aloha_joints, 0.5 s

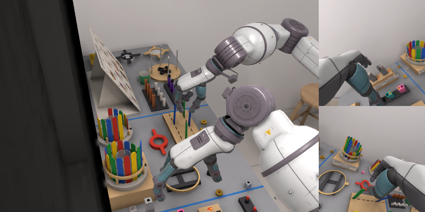R joints 1 103 53 113 74 -74 52, 708 -473 211, 9 -3 -100, 96 -27 9, 6, tips 22 39 153, 24 77 155, 8 54 93. L joints 139 16 -67 78 63 -100 55, 857 -53 331, 0 0 -100, -100 0 0, 119, tips 22 14 152, 30 -130 154, 6 -130 154. Torso joints 273. Base. Camera 1069 451 975, -21 -77 -61, -96 27 -1
[2.418, 0.275, -1.166, 1.368, 1.099, -1.737, 0.967, 1.00, 0.022, 0.014, 0.152, 0.030, -0.130, 0.154, 0.006, -0.130, 0.154, 0.017, 1.799, 0.925, 1.979, 1.294, -1.284, 0.902, 0.05, 0.022, 0.039, 0.153, 0.024, 0.077, 0.155, 0.008, 0.054, 0.093, 0.273, 0.000, 0.000, 0.000]

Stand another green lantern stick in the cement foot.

[2.418, 0.274, -1.166, 1.367, 1.099, -1.737, 0.968, 1.00, 0.022, 0.014, 0.152, 0.030, -0.130, 0.154, 0.006, -0.130, 0.154, 0.000, 1.757, 0.902, 2.004, 1.295, -1.227, 0.841, 0.06, 0.022, 0.039, 0.153, 0.024, 0.077, 0.155, 0.008, 0.054, 0.093, 0.273, 0.000, 0.000, 0.000]
